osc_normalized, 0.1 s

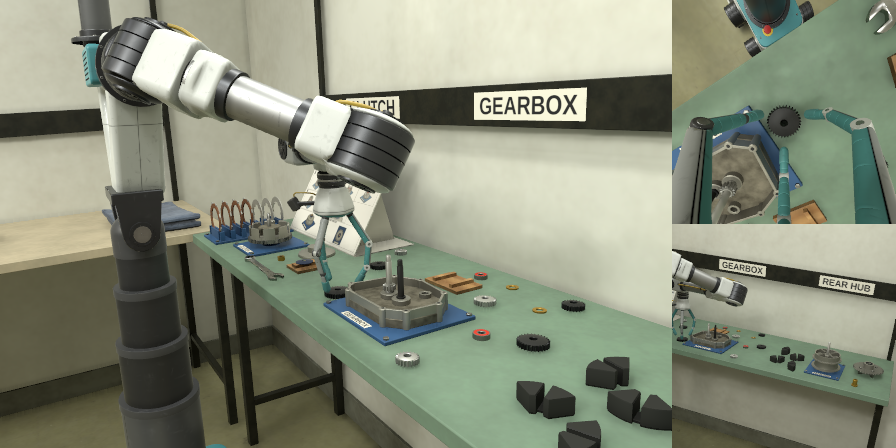R 375 -122 34, 0 0 -100, 85 52 0, 70, tips 0 -41 200, 36 21 200, -36 21 199. Base. Camera -118 -1145 416, 43 88 -22, 89 -45 -6

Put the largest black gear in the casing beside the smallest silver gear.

[-0.001, -0.002, -0.022, 0.000, 0.000, 0.000, 0.19, 0.000, 0.000, 0.000, 0.000, 0.000, 0.000, 0.000, 0.000, 0.000, 0.000, 0.000, 0.000]
